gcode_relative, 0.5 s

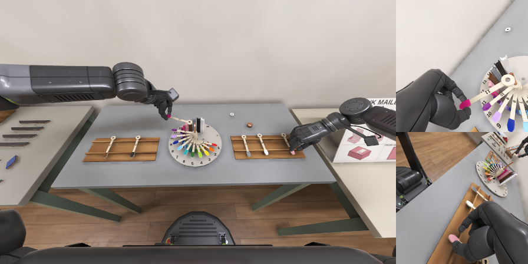R 393 -428 899, 0 0 -100, -9 100 0, 9, tips 15 30 124, 15 64 126, 6 43 74, -10 40 66, -22 39 60. L 478 121 1021, 0 1 -100, -96 29 1, 3, tips 15 -33 124, 16 -58 125, 6 -44 67, -9 -40 59, -20 -38 55. Base. Head 0 49. Camera 85 -1 1390, 64 0 -77, 0 -100 0

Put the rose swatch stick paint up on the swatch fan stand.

T1 G91 G1 X0.4 Y-0.2 Z-0.3
T2 G91 G1 X20.9 Y-20.0 Z-9.1 A0.0 B0.0 C-5.7 S0.0
